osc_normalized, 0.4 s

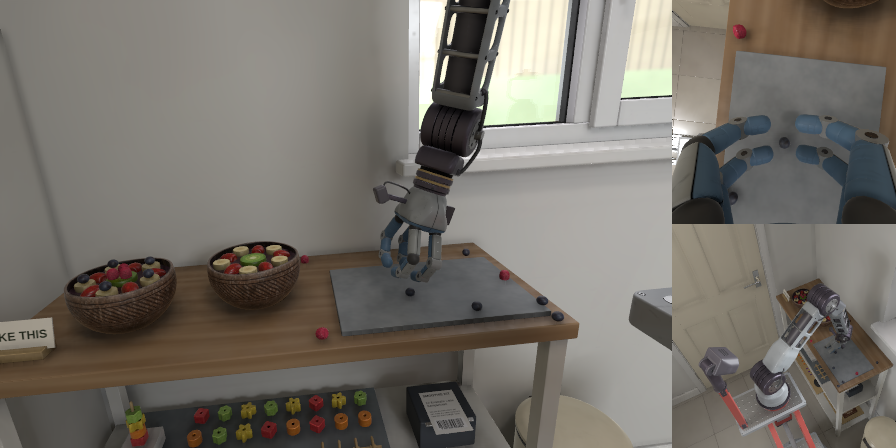R 408 -466 54, 35 4 -94, 13 -99 0, 23, tips 18 -20 131, 18 19 130, -18 20 130, -18 -20 130. Camera 559 118 329, -8 -95 -29, -99 10 -5

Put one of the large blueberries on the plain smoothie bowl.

[-0.005, -0.001, -0.058, 0.000, 0.000, 0.000, 0.63, 0.000, 0.000, 0.000, 0.000, 0.000, 0.000, 0.000, 0.000, 0.000, 0.000, 0.000, 0.000]
